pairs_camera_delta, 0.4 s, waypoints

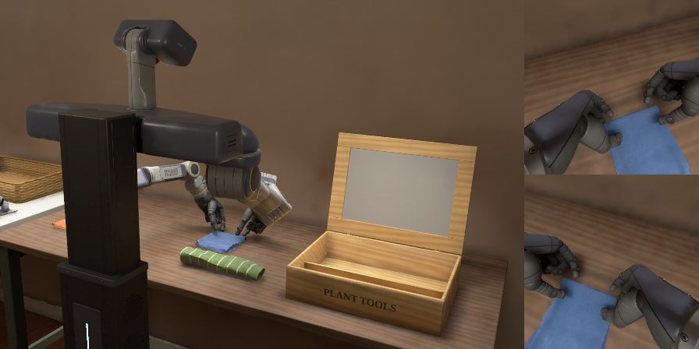R -71 206 1931, -57 81 12, 42 16 90, 21, tips 15 22 124, 15 72 125, 6 43 72, -10 41 65, -22 40 58. L -157 193 1974, 23 93 -27, -41 -16 -90, 21, tips 15 -22 124, 15 -72 125, 7 -44 74, -10 -41 64, -22 -40 58. Base. Camera 1538, 2 -97 -25

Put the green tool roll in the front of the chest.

R: position x=+0 y=-1 z=+1 rotation rx=+0.1 ry=+0.0 rz=+0.0 grip=-1 thumb thumb_x=+0 thumb_y=+1 thumb_z=+0 index index_x=+0 index_y=+0 index_z=+0 middle middle_x=+0 middle_y=+0 middle_z=+2 ring ring_x=+0 ring_y=-1 ring_z=+0 little little_x=+1 little_y=-1 little_z=+2 | L: position x=+1 y=-1 z=+1 rotation rx=-0.1 ry=+0.0 rz=+0.0 grip=-1 thumb thumb_x=+0 thumb_y=+0 thumb_z=+0 index index_x=+0 index_y=+0 index_z=+0 middle middle_x=+0 middle_y=+0 middle_z=+0 ring ring_x=+0 ring_y=+1 ring_z=+2 little little_x=+1 little_y=+0 little_z=+2 | base forward=+0 left=+0 turn_left=+0.0
